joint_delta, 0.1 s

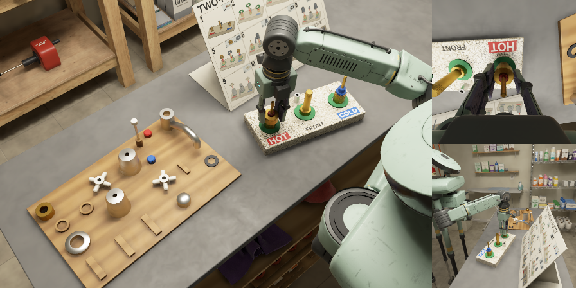R joints 93 107 -69 116 115 -101 -123, 564 -203 80, 0 0 -100, 48 88 0, 37. Torso joints 580. Base. Camera 172 435 943, 40 -44 -80, -75 -66 -1

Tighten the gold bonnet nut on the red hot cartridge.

R516544476499527541734492 B500500500
